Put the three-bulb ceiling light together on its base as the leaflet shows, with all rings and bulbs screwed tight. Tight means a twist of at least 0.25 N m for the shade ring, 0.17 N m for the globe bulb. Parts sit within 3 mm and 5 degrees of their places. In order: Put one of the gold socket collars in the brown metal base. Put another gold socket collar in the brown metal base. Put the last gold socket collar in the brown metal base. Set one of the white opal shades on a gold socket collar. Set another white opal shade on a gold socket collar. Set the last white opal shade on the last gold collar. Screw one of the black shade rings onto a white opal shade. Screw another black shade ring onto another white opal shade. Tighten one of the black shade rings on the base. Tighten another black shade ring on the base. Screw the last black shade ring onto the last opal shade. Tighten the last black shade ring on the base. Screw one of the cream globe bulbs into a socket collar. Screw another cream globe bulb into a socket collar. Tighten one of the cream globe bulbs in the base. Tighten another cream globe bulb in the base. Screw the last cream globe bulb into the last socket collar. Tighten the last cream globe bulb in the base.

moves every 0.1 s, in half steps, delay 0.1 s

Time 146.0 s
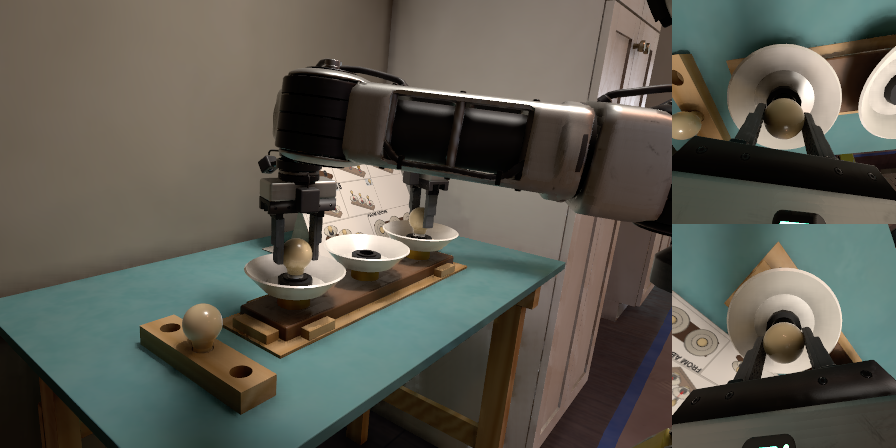C515 R551567509500600500536500407061e622522499 L488567437500600500588500547050e499507366

hold
R500500500500492500500 L500500500500492500500
R500500500500450500500e502492502 L500500500500450500500e500488502
R500500500500406500500 L500500500500404500500
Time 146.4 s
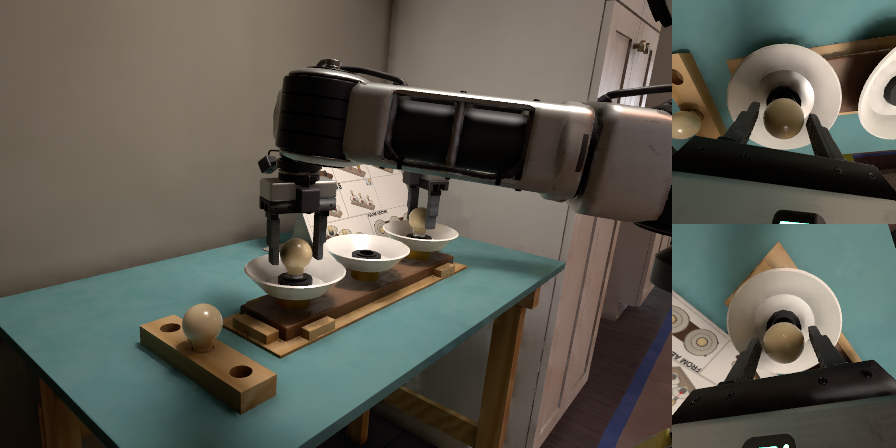C515 R551567509500600500538500407066e622522499 L488567437500600500587500549066e499507366

R500500500500384500500 L500500500500384502500
R500500500500380500500 L500500500500380500500
R500500500500380500500e500488502 L500500500500380500500
R500500500500380500500 L500500500500380500500
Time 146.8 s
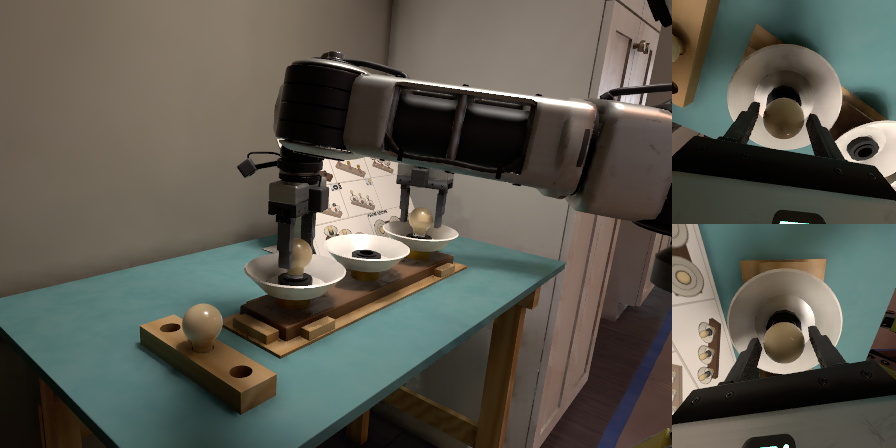C515 R551567509500600500592500461066e622521499 L488567437500600500526500596066e499505366

R500500500500380502500 L500500500500380502500
R500502500500380500500 L500500500500380502500
R500500500500380500500 L500500500500380500500
R500500500500380500500e502494500 L500500500500380500500
